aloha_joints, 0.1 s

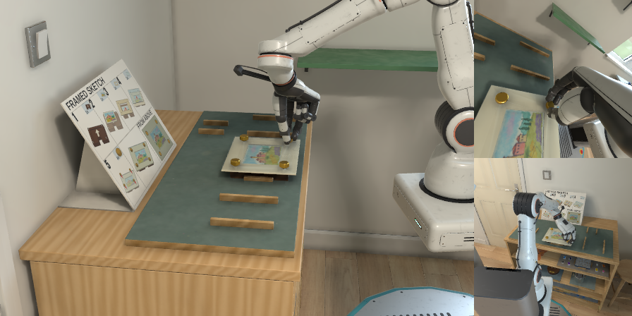R joints 9 10 112 -62 94 100, 467 -198 73, 0 -1 -100, -56 -83 0, 12, tips 16 52 176, 35 84 178, 9 86 177, -14 61 79, -31 59 73. Torso joints 380. Base. Camera 709 1332 664, -6 -92 -39, -100 7 -1
[0.158, 0.166, 1.949, -1.088, 1.638, 1.745, 0.09, 0.016, 0.052, 0.176, 0.035, 0.084, 0.178, 0.009, 0.086, 0.177, -0.014, 0.061, 0.079, -0.031, 0.059, 0.073, 0.380, 0.000, 0.000, 0.000]

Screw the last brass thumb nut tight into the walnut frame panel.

[0.179, 0.226, 1.876, -1.068, 1.749, 1.793, 0.00, 0.033, 0.081, 0.164, 0.031, 0.067, 0.171, 0.008, 0.074, 0.172, -0.014, 0.060, 0.079, -0.031, 0.059, 0.073, 0.380, 0.000, 0.000, 0.000]
